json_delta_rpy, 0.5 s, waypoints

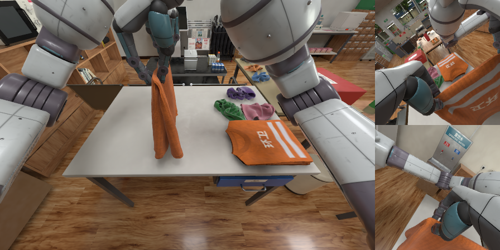R 517 81 1225, 0 0 -100, 0 100 0, 4, tips 21 42 153, 32 67 155, 6 66 155. L 736 80 1224, 0 0 -100, 1 100 0, 3, tips 19 -41 154, 25 -66 155, 4 -63 155. Base. Head 0 46. Camera 228 0 1355, 70 0 -72, 0 -100 0

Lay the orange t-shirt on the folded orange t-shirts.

{"right": {"position": {"x": -0.1, "y": 0.0, "z": 0.3}, "grip": 0.00, "thumb": {"thumb_x": 2.7, "thumb_y": 28.7, "thumb_z": -10.2}, "index": {"index_x": -2.4, "index_y": -18.6, "index_z": -8.1}, "middle": {"middle_x": 0.6, "middle_y": -11.3, "middle_z": -5.6}}, "left": {"position": {"x": 0.1, "y": -0.1, "z": 0.3}, "grip": 0.00, "thumb": {"thumb_x": 5.3, "thumb_y": -31.8, "thumb_z": -11.1}, "index": {"index_x": 4.0, "index_y": 21.3, "index_z": -8.8}, "middle": {"middle_x": 2.6, "middle_y": 10.8, "middle_z": -5.5}}, "base": {"forward": 0.0, "left": -85.5, "turn_left": 0.0}}
